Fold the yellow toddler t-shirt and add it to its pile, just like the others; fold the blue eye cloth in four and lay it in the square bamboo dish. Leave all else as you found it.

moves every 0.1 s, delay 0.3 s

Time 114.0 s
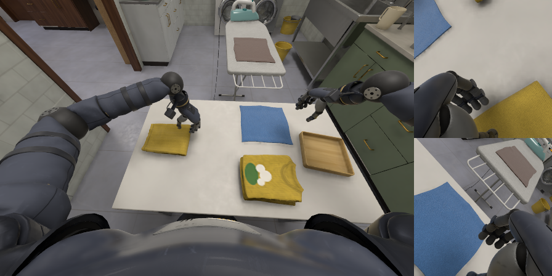C559 R599606342500600500480500598050t515514624i521579626m504579625r487580621l472582609e638557246 L477630340460592503408460506037t515479624i521427625m504427625r487426622l472424609e406577304 E500557

L501510497499501497500i500501500m500501500r500501500l500501500
L500510498500501497500
L500510498500501497500t500497500i500502500r500501500l500501500
L500510498499501497500t501492499i500504499m500501499
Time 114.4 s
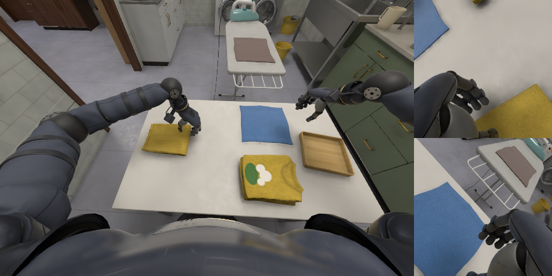C559 R599606342500600500480500598050t515514624i521579626m504579625r487580621l472582609e638557246 L478634339464593502407464508035t515478624i521428625m504427625r487427622l472425609e405579303 E500557

L499510499t500499500i500501500m500501500
L499511499500500498500t500502500i500499500
L499510499
L498509500500500498500
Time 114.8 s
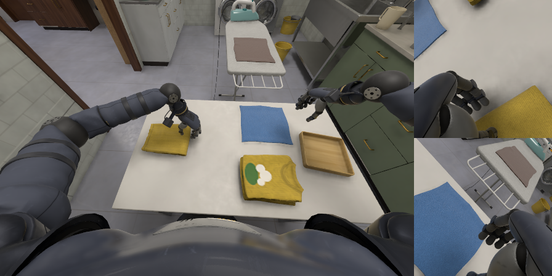C559 R599606342500600500480500598050t515514624i521579626m504579625r487580621l472582609e638557246 L478638338468595502406468509031t515475624i521430625m504428625r487428622l472426609e404582301 E500557

L498509500
L498508499500500499500
L499507500
L499506500500500499500
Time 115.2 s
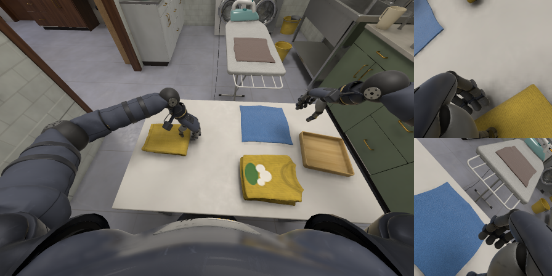C559 R599606342500600500480500598050t515514624i521579626m504579625r487580621l472582609e638557246 L478643338471596502405471509033t515477624i521429625m504429625r487428622l472426609e403584299 E500557

L499504500
hold
hold
hold
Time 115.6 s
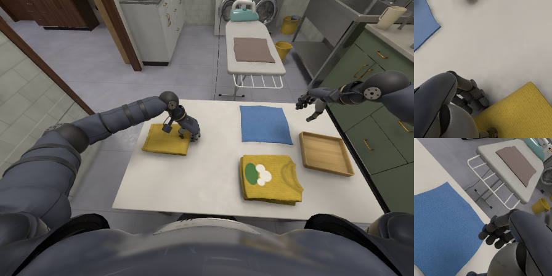C559 R599606342500600500480500598050t515514624i521579626m504579625r487580621l472582609e638557246 L477646338472596502404472509033t515477624i521429625m504429625r487428622l472426609e403586299 E500557

L500500500500500499500
L499500500500500498500
L498501500500500496500e494499496
L498501500500500494500t500501500r500503500l500503500
Lt500497500i500502500m500501500r500506500l500506500
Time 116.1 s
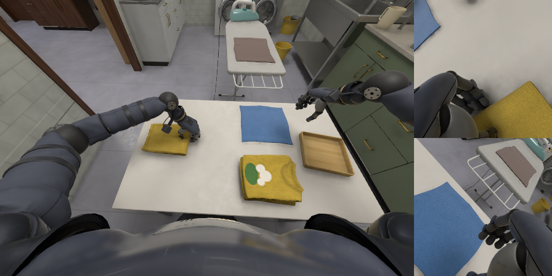C559 R599606342500600500480500598050t515514624i521579626m504579625r487580621l472582609e638557246 L477646338473596502404473509033t515477624i521429625m504429625r487428622l472426609e403586298 E500557

L498501500t500498500i500503500m500503500r500503500l500503500
Lt500496500i500502500m500501500r500503500l500503500
L499500500500500501500t501489498i500505499m500503499r500503500l500503500
L498500500500500502500t500500501i500501500m500501500r500502500l500502500
